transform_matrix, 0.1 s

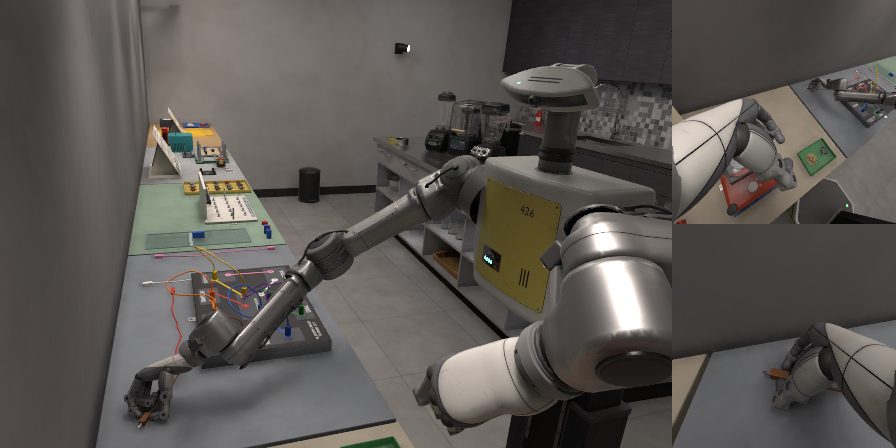R 841 -194 4, 29 54 -79, 88 -48 0, 7, tips 17 33 122, 19 67 124, 7 47 80, -11 44 71. L 464 372 402, -42 -54 -73, -90 29 31, 14, tips 16 -29 122, 18 -72 124, 7 -47 80, -11 -43 71. Base. Camera 774 772 759, -32 -89 -32, -95 32 4
right matrix: 0.379 0.878 0.292 0.841 0.694 -0.478 0.538 -0.194 0.612 -0.001 -0.791 0.004; gripper: 0.007; thumb: 0.017 0.033 0.122; index: 0.019 0.067 0.124; middle: 0.007 0.047 0.080; ring: -0.011 0.044 0.071
left matrix: -0.047 -0.904 -0.425 0.464 -0.791 0.294 -0.537 0.372 0.611 0.310 -0.729 0.402; gripper: 0.014; thumb: 0.016 -0.029 0.122; index: 0.018 -0.072 0.124; middle: 0.007 -0.047 0.080; ring: -0.011 -0.043 0.071
base: 0.000 0.000 0.000

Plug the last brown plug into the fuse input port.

right matrix: 0.380 0.877 0.292 0.841 0.695 -0.480 0.536 -0.193 0.610 -0.001 -0.792 0.000; gripper: 0.002; thumb: 0.017 0.037 0.123; index: 0.019 0.062 0.124; middle: 0.007 0.047 0.079; ring: -0.011 0.043 0.071
left matrix: -0.047 -0.904 -0.425 0.464 -0.791 0.293 -0.537 0.372 0.610 0.311 -0.729 0.403; index: 0.017 -0.072 0.124
